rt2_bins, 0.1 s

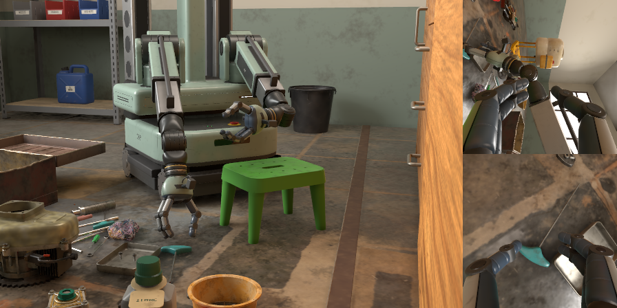R 664 -357 68, 41 -11 -90, 17 -97 20, 58, tips 0 -38 145, 12 36 147, -12 37 147. L 547 -156 327, 26 -97 0, 0 0 100, 35, tips 0 27 146, 12 -26 146, -12 -26 146. Camera 1989 -900 585, -87 45 -21, 46 89 0

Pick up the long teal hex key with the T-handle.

0 125 128 129 126 141 153 138 128 128 128 128 128 128 128 128 128 128 128 128 128 128 128 183 128 128 128 128 128 128 128 128 128
